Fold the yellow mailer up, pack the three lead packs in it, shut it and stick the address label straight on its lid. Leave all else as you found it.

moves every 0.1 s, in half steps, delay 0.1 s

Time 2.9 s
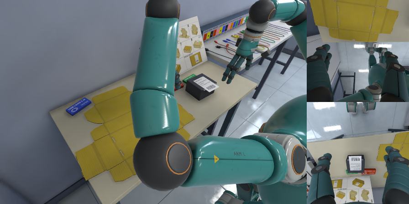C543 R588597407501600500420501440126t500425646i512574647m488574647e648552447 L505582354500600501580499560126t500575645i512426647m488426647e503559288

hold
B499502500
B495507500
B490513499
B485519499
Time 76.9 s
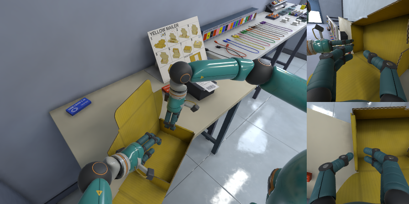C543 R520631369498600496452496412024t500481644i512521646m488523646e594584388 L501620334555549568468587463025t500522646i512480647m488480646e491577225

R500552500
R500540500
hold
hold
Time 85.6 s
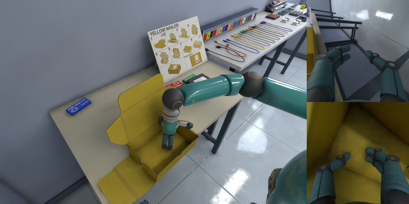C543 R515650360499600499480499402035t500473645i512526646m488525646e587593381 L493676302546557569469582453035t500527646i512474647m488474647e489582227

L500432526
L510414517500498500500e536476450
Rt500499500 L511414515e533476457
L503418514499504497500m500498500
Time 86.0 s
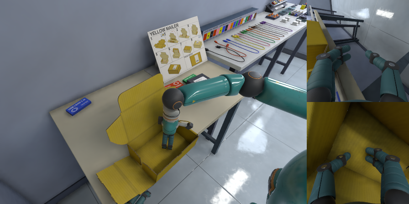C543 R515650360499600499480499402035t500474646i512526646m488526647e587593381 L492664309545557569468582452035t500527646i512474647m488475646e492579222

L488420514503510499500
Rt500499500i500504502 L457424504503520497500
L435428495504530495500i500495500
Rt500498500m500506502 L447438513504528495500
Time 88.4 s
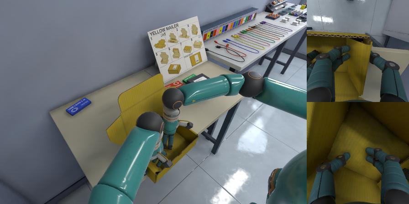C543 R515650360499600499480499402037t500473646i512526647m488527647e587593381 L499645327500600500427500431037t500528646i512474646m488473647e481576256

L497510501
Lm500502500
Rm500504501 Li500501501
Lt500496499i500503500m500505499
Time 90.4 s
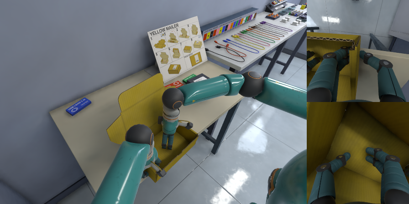C543 R515650360499600499480499402036t500473645i512527646m488527647e587593382 L496649325509599509428512432004t500510643i512489645m488489645e482578248

L498496499508500492500
Rt500499500m500502501 L496496498507500494500
L496494498507500494500
L496494498508500492500
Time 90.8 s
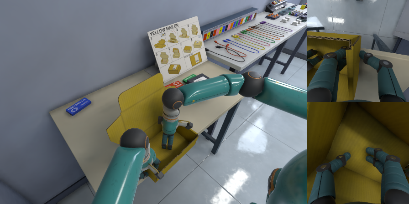C543 R515650360499600499480499402036t500473645i512527646m488527646e587593382 L496649325514598514429520433004t500510643i512489645m488489646e483578245

Ri500505502 L496496498508500492500i500518491m500518492
Rm500502502 L496496498505500493500
Rm500501502 L498496499504500495500
R502516501503500497500
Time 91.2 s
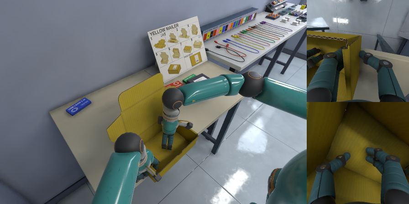C543 R515650360499600499480498402036t500473645i512526646m488527646e587593382 L496648325519596518430526434004t500510643i512489646m488489646e484578242

hold
L498494499
R504510502t500504500i500498501m500496501
R504478502i500496500m500495500 L498498499
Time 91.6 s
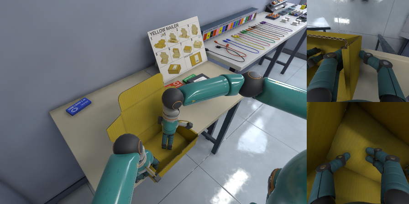C543 R515650360499600499480499402037t500473645i512526647m488526647e587593381 L496648325520596519430528434004t500510643i512489646m488489646e484578241

R502444501500504500500t500505500i500494500m500494500 L498504499
R492430492486514512500i500496499m500497499 L501508498
R486446486473526523500t500510497i500491497m500491497 L501510498
R485458485466532529500t500503499i500497499m500496499
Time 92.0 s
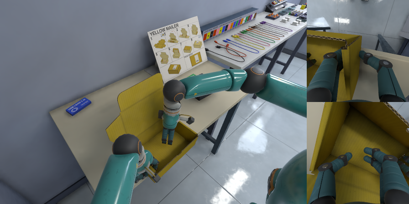C543 R515642360498600497478497402028t500477645i512522647m488522647e588589383 L496648325520596519430528434003t500510643i512489646m488489646e484578241

R485460485464532528500t500507498i500493499m500493499 Lt500483491i500519490m500518491
R480460485462530530500t500496502i500503502m500503502
R476464484462530530500i500503501m500504501
R474468480460528529500
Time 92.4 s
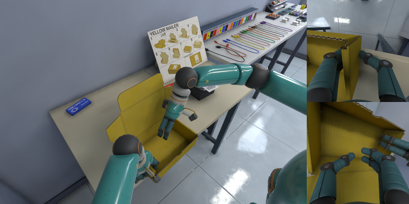C543 R510631355471592473459462417015t500484644i512516646m488516646e597592393 L496649325520596519430528434003t500509643i512489645m488489646e484578241

R464474476460524529500
R452482476458520528500
R444488473455518529500
R438492466455518529500
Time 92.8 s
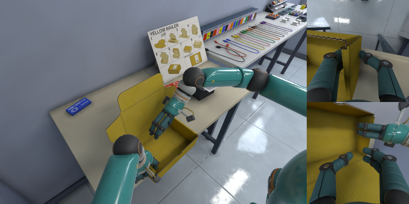C543 R502624350446572456457431442024t500479646i512520646m488520646e602601397 L496649325520596519430528434003t500510643i512489645m488489646e484578241

R433498459461516527500
R429508451474510520500
R434518445487504510500
R460524462
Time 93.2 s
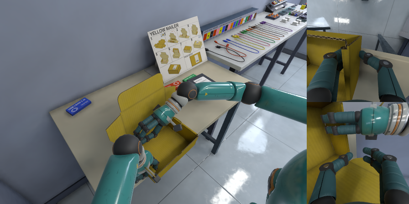C543 R487623341430546446466411469024t500479646i512520646m488520646e598614392 L496649325520596519430528434003t500510643i512489645m488489646e484578241

R486528488
R499526502
R502522501
R500518500
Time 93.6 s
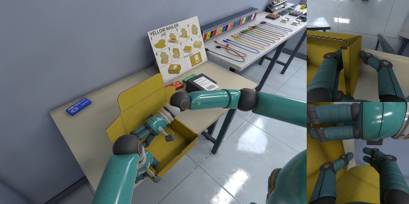C543 R482628336429544445468410471023t500480645i512520646m488520646e594617387 L496649325520596519430528434003t500510643i512489645m488489646e484578241

R500514500t500494501
Rt500492502 Lt500483492i500519490m500518491
Rt500490503 L502506501
Rt500489503 Lt500487495i500515493m500514494
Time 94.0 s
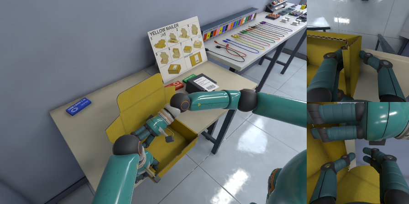C543 R482629337428543445468410471018t500485643i512520646m488520646e595617387 L496649325520596519430528434003t500510643i512489645m488489646e484578241

R500516500t500487503 Lt500496498i500505498m500505498
R500520500t500486504 Lt500501500i500499500m500499500
R500524500t500485504 Lt500502500i500498500m500498500
R500526500t500483504 Lt500503500i500497500m500497500
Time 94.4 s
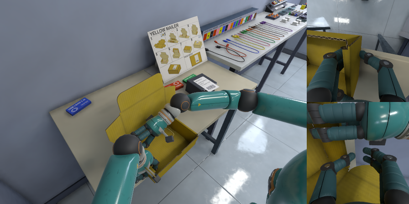C543 R482629337428543445468410471018t500485643i512520646m488520646e595617387 L496649325520596519430528434006t500511643i512488646m488488646e484578241

R500528500t500482505 Lt500503500i500496500m500496500
R498530499t500480505 Lt500508501i500494500m500493500
R498532499t500478506 L498498499t500510502i500494501m500494500
R500532500t500475506 L497496501t500506502m500495500
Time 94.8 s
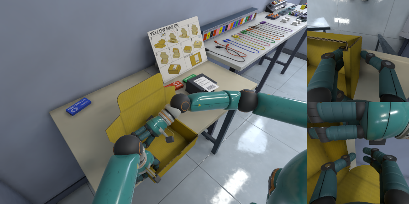C543 R482629337428543445468410471016t500487642i512520646m488520646e595618387 L496649325520596519430528434015t500516644i512484646m488484646e484578241

R500532500t500473506 L497496501
Rt500471506
Rt500470506 Li500499500
Rt500468506
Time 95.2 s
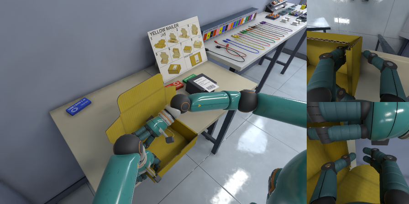C543 R482630337428543445469410471016t500487643i512520646m488520646e595618387 L496648325520596519430528434025t500522645i512480647m488479646e484578241

Rt500467506
Rt500465505
Rt500464505 L496502500
Rt500464504
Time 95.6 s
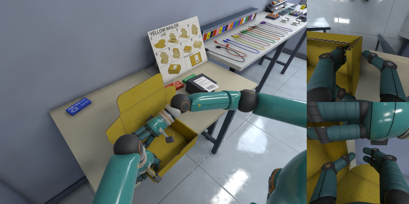C543 R482629337428543445469410471018t500485644i512520646m488520646e595618387 L496648325520596519430528434026t500522645i512479647m488479646e484578241

Rt500463504 L496504500
hold
Rt500463503
Rt500463503
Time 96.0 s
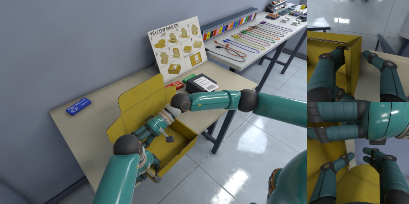C543 R482629337428543445469410471020t500483644i512520646m488520646e595618387 L496649325520596519430528434026t500522645i512479647m488479646e484578241

R498530499t500456501i500506500m500506500
R498518499t500457501
R507496505503498493500 L497486501497500503500
R522472516509496489500t500464500 L499460502492500508500
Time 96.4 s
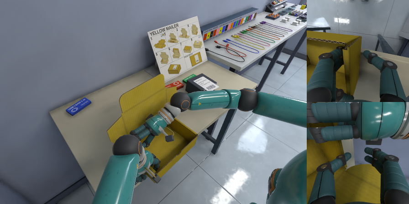C543 R482626336428543445469410470035t500473645i512524646m488525647e594617387 L496648324520596519430527434026t500522645i512479647m488479646e484578241

R542470530520494484500t500471499 L500440504492504510500
R565490547533490479500t500484498 L500432506490512513500
R582508553539486473500t500495499 L498426506490516513500m500504499
R585512555542484472500t500515501 L496426505490520513500e499478528
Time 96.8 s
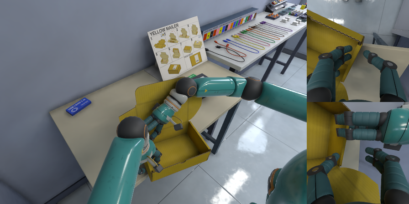C543 R493623343438561451460422453065t500444646i512526646m488526647e597606392 L496635325512599512424517437027t500522645i512479647m488478647e484576244

R579514550544482468500t500525501 L482438497500516500500m500501500e504482500
R564516544543482464500t500523500 L459460483516504478500
R549516538541484459500t500515499 L439480470529494462500
R535518530540486456500 L433492468535490458500
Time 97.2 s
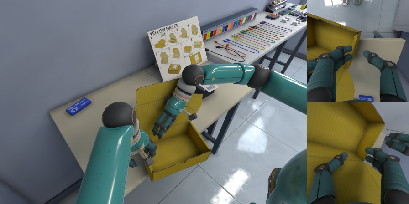C543 R509627354461587468452452427041t500468646i512526646m488526647e601594396 L490624323520597516422526443026t500522645i512479647m488479646e485573242

R529522525539484458500 L434496471535490456500
R523532523538480460500 L435496475535490456500
R515552515533470468500 L428494490532488459500
R505576504523456481500 L422492511531490463500
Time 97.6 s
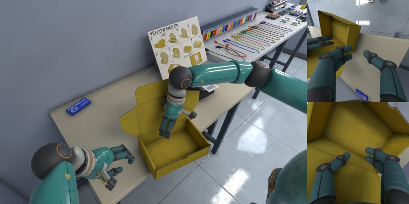C543 R515633360493599492455490411036t500473646i512526646m488526647e591585386 L476621318547577542441563450026t500522645i512479647m488479646e488576231

R498582499512456492500 L423490539525494471500
R498564499504472495500 L431486562516498483500
R500544500501488498500 L439486574508500490500e473516608
R500530500500496500500 L446486573505498493500
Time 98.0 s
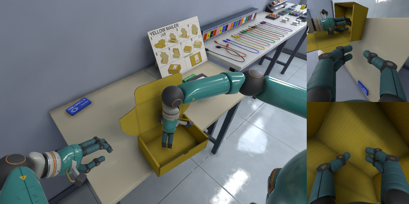C543 R515648360500600500479500402036t500473646i512526646m488526647e587591381 L460618328559559555457581460026t500522645i512479647m488479646e482580245

R500520500 L453486561504498495500
R500514500 L473496534
hold
R500514500i500501501
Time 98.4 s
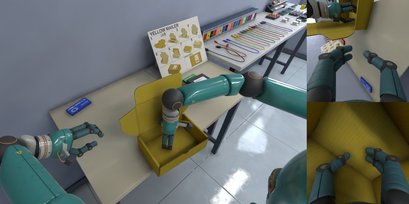C543 R515650360500600500480500402036t500473646i512525646m488526646e587592381 L452616338561556556460583461026t500522645i512479647m488479646e479583265

Rm500501501
L503500514502504501500t500495500i500505500m500505500
L521500554502516501500
L540500586500526500500t500495500i500505500m500505500
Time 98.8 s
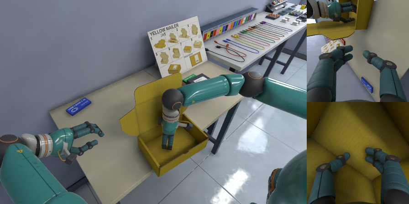C543 R515650360500600500480500402036t500472646i512525646m488525646e587592381 L453616340562556556458583463021t500520646i512481647m488481646e479584266

Ri500502501 L553502587498524499500t500495500i500505500m500505500
Rm500502502 L558502563498518499500t500495500i500505500m500505500
Rt500501500 L558502528500508500500t500495500i500505500m500505500
Ri500502502 L558502502t500495500i500505500m500505500
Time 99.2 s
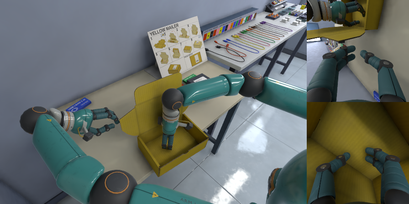C543 R515650360500600500480500402036t500473646i512525646m488525646e587592381 L465616356570556544453583470009t500513645i512487647m488487647e481586283

L548500472t500495500i500505500m500505500
L542498450t500495500i500505500m500505500
Ri500503501m500503501 L541500443t500496500i500505500m500505500
Ri500504501 L547504450t500496499i500503499m500503499e509478421
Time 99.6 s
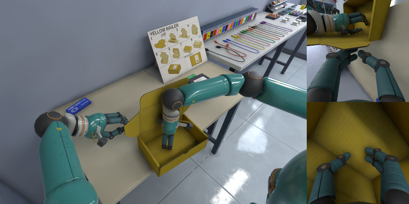C543 R515650360499600499480499402034t500473646i512524647m488524647e587592381 L476616349569556545453583470000t500507646i512493647m488493647e480581266

Rt500500499m500504501 L557506463t500489495i500509496m500509496e510482435
Ri500505501 L562504480t500480489i500515493m500515493
Rm500505502 L557496509500494500500t500479488i500515493m500516492
Ri500506502 L550488536500488500500t500487492i500509495m500510495
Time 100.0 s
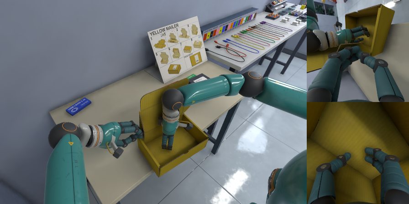C543 R515650360500600500480499402033t500475645i512524646m488524646e587592381 L487617342569556545453583470000t500503644i512498645m488497645e481578251

Rt500498500 L535486556501484498500t500494497i500503499m500504499
Rt500498501i500507502m500506502 L519488569501482498500t500501500i500499501m500498501
Rt500498501m500506502 L503496575500484500500i500499501m500497501
L495504569500488500500i500499500
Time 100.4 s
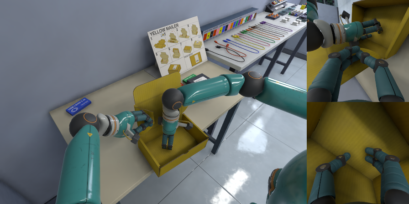C543 R515650360500600499480499402035t500473645i512525646m488525646e587592381 L495614355563556553457583464000t500504645i512497646m488498645e481577252

Ri500506502 L493506543t500499499
Ri500506502m500505502
hold
hold
L497500503
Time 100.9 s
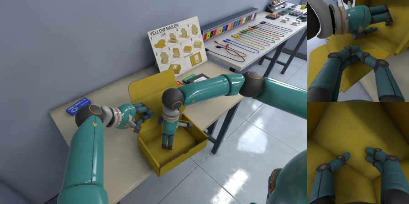C543 R515650360500600499480499402036t500472646i512526646m488526646e587593381 L495614362561556556459583462000t500505644i512496646m488497645e481578259

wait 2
Rm500506502 L497502501m500498501
Rt500504500i500499501m500499501 L500502496499500502500t500500499
Rt500505500i500496500m500496500 L509506463496506505500t500509502i500491502m500489503
R503508499502502501500t500505500i500495500m500495500 L520510426494514510500t500526502i500478502m500476503
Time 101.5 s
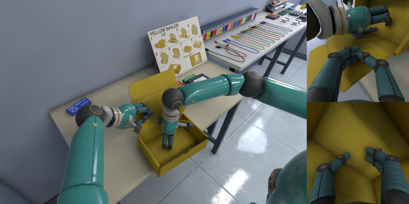C543 R515650360500600499480499402035t500474646i512525647m488525647e587593381 L495614361561557555458582462000t500505644i512496646m488496645e481577259

R511476505498510504500t500505500i500495500m500495500 L525510409491518511500t500530502i500466501m500467501
R524436510495518507500t500505500i500495500m500495500 L527510414488518512500t500528500
R537410515490526513500t500505500i500495500m500495500 L533520440483516521500i500482499m500477498
R549412518484534517500t500505500i500495500m500495500 L539532469479512530500t500508499m500490499
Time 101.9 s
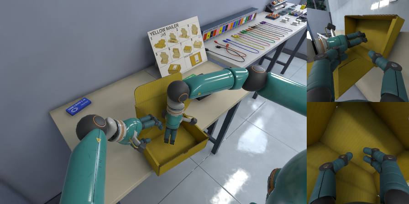C543 R519641361495600497471496404024t500479646i512520647m488520647e590589385 L501617343561567543445575462056t500538646i512464648m488464648e483576246

R561426530478536521500t500505500i500495500m500495500 L540538493475506533500m500497499
R572444541473534523500t500505500i500495500m500495500 L536542506475502535500e497482540
R581464549468532526500t500505500i500495500m500495500 L534544516476502538500t500499500m500502500
R584478554466530529500t500505500i500495500m500495500 L534542523478504538500t500499500
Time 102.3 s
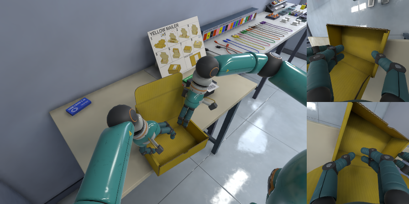C543 R533626368476596483450473418012t500486646i512514647m488514647e611585402 L509626341542586527427550453067t500542646i512459647m488458646e483573250

R581482560464528528500t500505500i500495500m500495500 L530548526478506538500
R576482568462528528500t500505500i500495500m500495500 L527552529478508538500
R560484579461526527500t500505500i500495500m500495500 L523556529480514537500
R543486589461524525500t500502500i500497500m500497500 L516560528482518534500
